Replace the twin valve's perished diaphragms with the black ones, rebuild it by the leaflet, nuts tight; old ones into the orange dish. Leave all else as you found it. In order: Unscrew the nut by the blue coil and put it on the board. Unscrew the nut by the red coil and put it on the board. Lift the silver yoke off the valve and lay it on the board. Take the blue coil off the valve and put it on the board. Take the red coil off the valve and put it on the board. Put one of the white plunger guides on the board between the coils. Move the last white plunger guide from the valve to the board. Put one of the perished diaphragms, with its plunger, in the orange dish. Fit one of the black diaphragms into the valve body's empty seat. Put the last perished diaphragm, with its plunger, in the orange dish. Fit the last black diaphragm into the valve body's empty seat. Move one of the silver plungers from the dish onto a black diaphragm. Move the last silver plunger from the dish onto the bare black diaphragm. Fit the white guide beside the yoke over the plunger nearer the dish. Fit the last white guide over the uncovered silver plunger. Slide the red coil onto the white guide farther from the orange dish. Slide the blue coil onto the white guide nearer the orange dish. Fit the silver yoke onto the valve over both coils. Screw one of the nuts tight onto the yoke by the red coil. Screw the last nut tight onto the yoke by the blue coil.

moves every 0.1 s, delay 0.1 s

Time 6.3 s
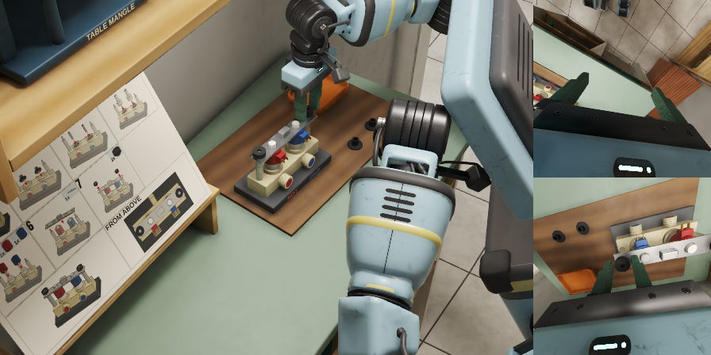C545 R519744540500600500437500422032e588702570 L544703418500600499474499403110e530681350

R500500500500500500487
hold
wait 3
R501500500500501500495
hold
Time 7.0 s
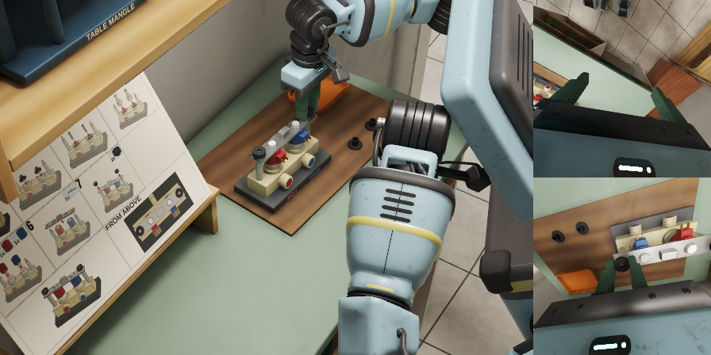C545 R519744540500600500437500422024e588702570 L544703417500600499474499403110e530681350

R501500500500500500500
hold
R501500500500491500500
R501500500500475500500e500500500
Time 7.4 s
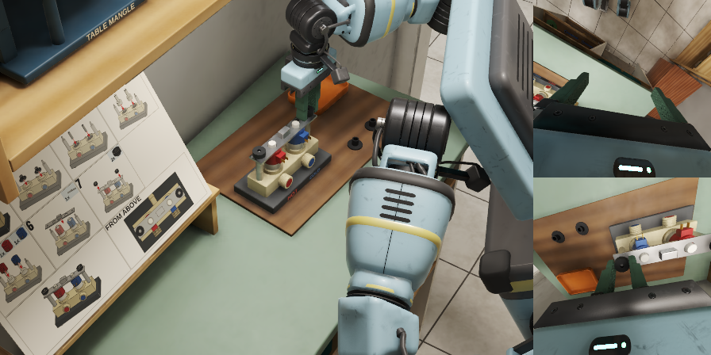C545 R519744540500600500438500422024e588702570 L544703418500600499474499403110e530681350

R501500500500463500500
R501499500500460500500
R501499500500459500500e500500500
R501499501500459500500
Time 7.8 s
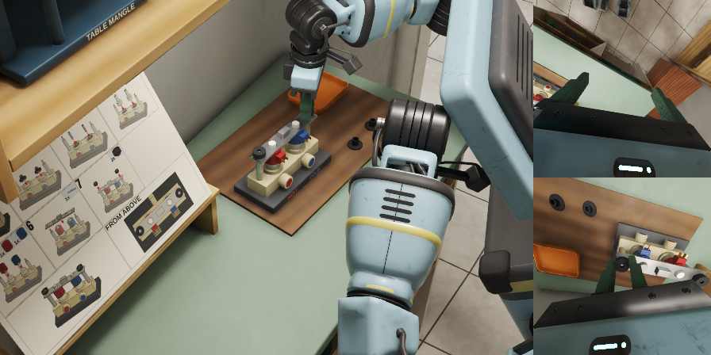C545 R519744539500600500486500401024e588702570 L544703418500600499474499403110e530681350

R501499501500468500500
R501499501500484500500
R501499501500496500510
R501499501500500500506
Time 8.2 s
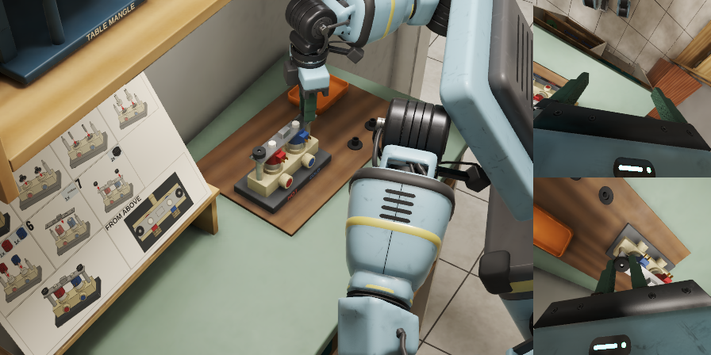C545 R519744539500600500522500402024e588703570 L544703417500600499474499403110e530681350

hold
hold
R499500500500512500500
R500500500500534500500
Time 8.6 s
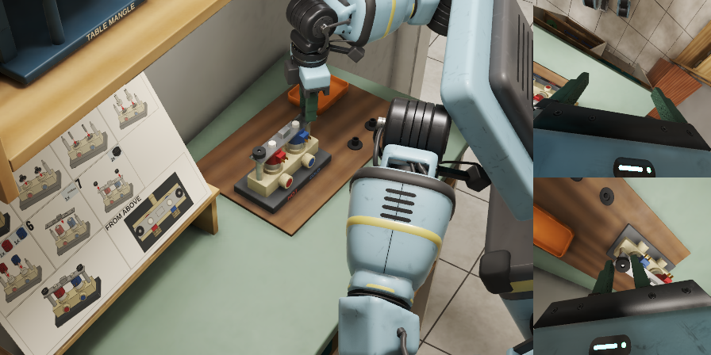C545 R519743540500600500515500401030e588703570 L544703418500600499474499403110e530681350

R500500500500550500500e502495500
R500500500500555500500
R500500499500555500500
R500501500500556500500
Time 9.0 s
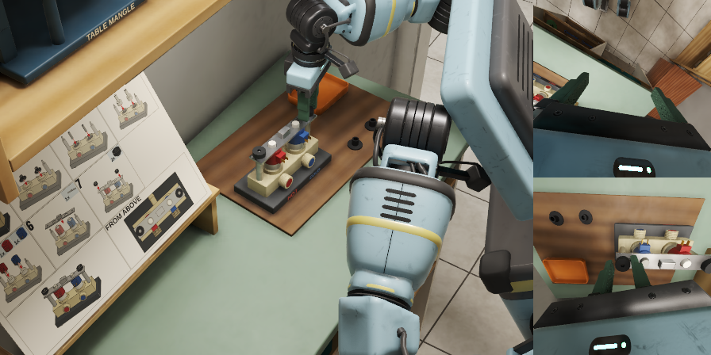C545 R519743540500600500450500413030e589701570 L544703418500600499474499403110e530681350

R500500500500556500500e500495499
R500499500499556500500
R500499500499556500500
R500500500500555500500e502496500
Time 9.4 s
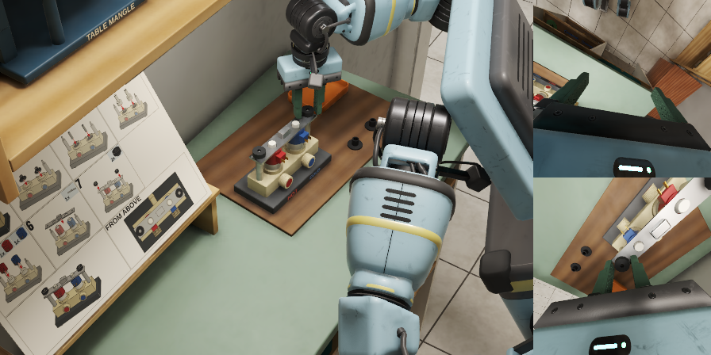C545 R519743540500600500402500480030e589700570 L544703418500600499474499403110e530681350

R500500500500556500500
R500500500500556500500
R500500500500556500500e501494499
R500500500500555500500
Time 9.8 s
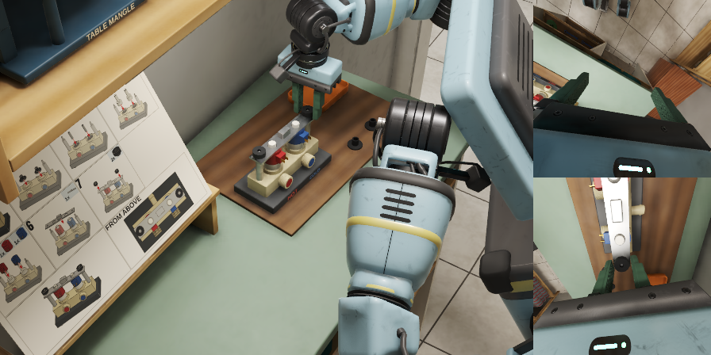C545 R519743540500600500419500559030e589699570 L544703418500600499474499403110e530681350

R500500500500556500500
R500500500500556500500
R500500500500543500500
R500500500500521500500
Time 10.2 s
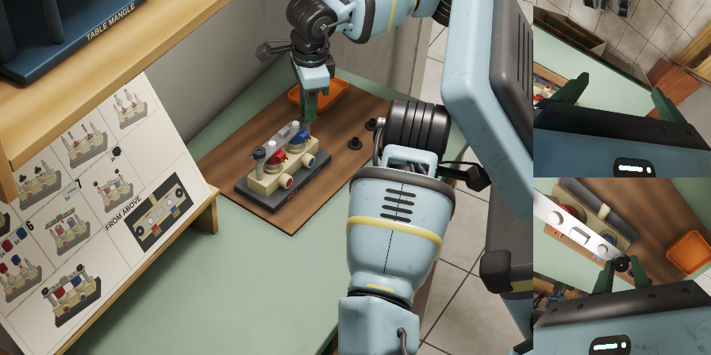C545 R519743540500600500488500599030e590697569 L544703418500600499474499403110e530681350

hold
hold
R500500500500499500489
hold
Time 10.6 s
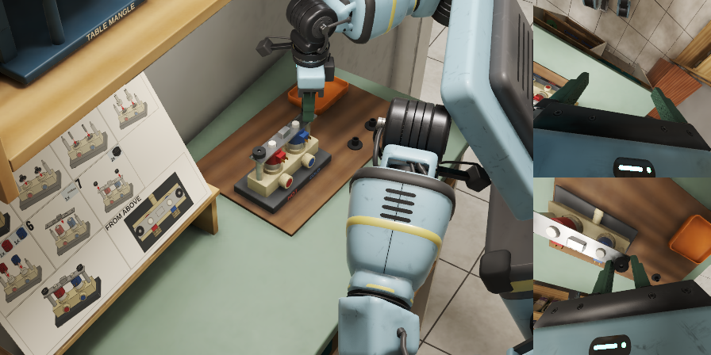C545 R519743540500600500498500600027e590697569 L544703418500600499474499403110e530681350

R500500501500500500500
hold
R500500501500488500500e499498499
R500500501500465500500
R500500501500450500500
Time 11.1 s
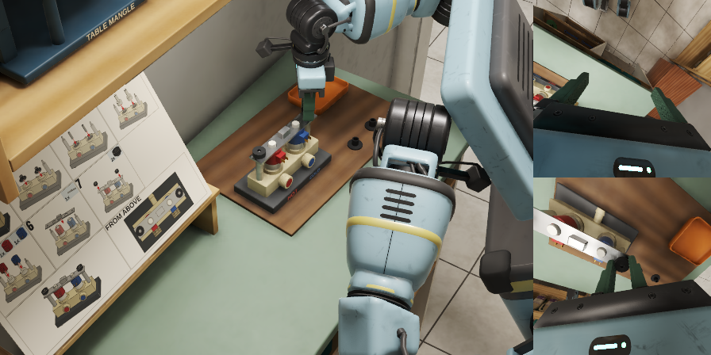C545 R519743539500600500491500600023e590697569 L544703417500600499474499403110e530681350

R500500501500445500500e498503500
R500500501500445500500
R500500501500444500500
R500500501500445500500e501503501
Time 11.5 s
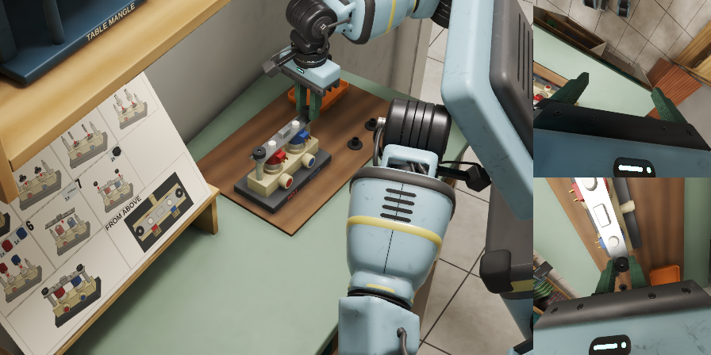C545 R519743539500600500423500564023e589698569 L544703417500600499474499403110e530681350

R500500501500444500500
R500500501500445501500
R500500501500444501500
R500500501500444500500e500500500
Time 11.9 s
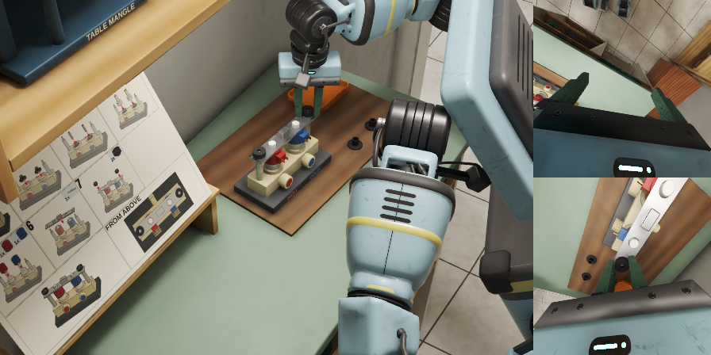C545 R519743539500600500401500486023e589700570 L544703417500600499474499403110e530681350

R500500501500444500500
R500500501500445500500
R500500501500444501500
R500500501500444501500
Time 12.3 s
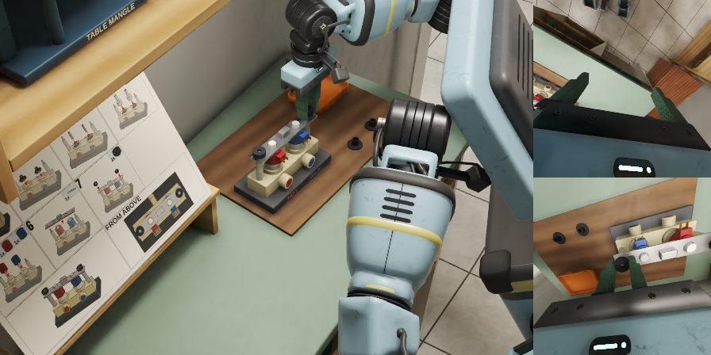C545 R519743539500600500444500417023e588701570 L544703417500600499474499403110e530681350

R500500501500444500500e500500500
R500500501500457500500
R500500501500480500500
hold
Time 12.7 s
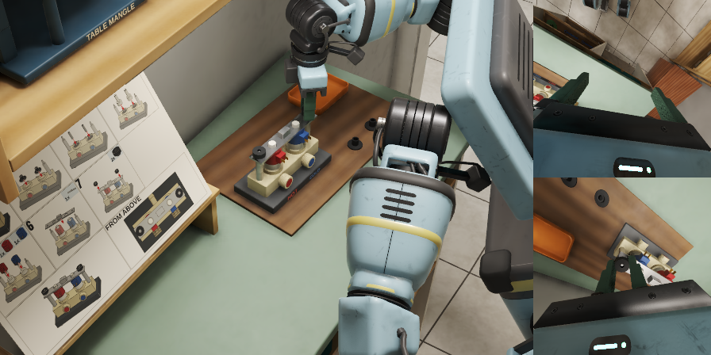C545 R519743539500600499521499402023e588702570 L544703417500600499474499403110e530681350

hold
R500500501501500500510
R500500501501500500506
hold
